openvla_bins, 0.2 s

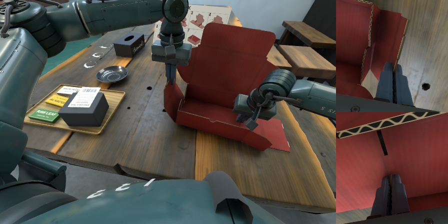R 276 26 528, 5 44 90, -95 -25 17, 3. L 10 -110 483, -1 69 72, -96 -22 19, 2. Base. Head 18 47. Camera 418, 0 -69 -73

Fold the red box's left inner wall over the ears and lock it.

128 128 128 128 128 128 0 138 130 125 131 122 134 0 128 128 128 128 128
